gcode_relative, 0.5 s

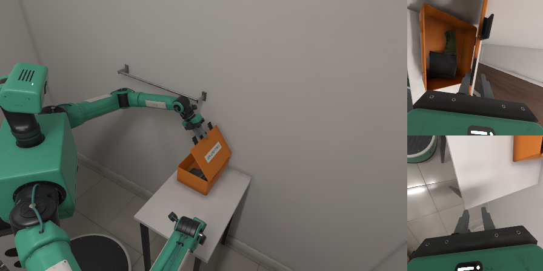R 558 -309 160, 33 28 -90, 68 59 43, 30. L 744 154 282, 48 -43 -76, 48 -60 64, 22. Base. Camera 319 -752 1063, 34 72 -61, 93 -35 10

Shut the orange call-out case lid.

T1 G91 G1 X0.0 Y0.0 Z0.0 A0.0 B0.0 C0.0 S30.2
T2 G91 G1 X-5.8 Y7.1 Z-7.5 A-1.4 B-1.6 C-0.4 S21.7
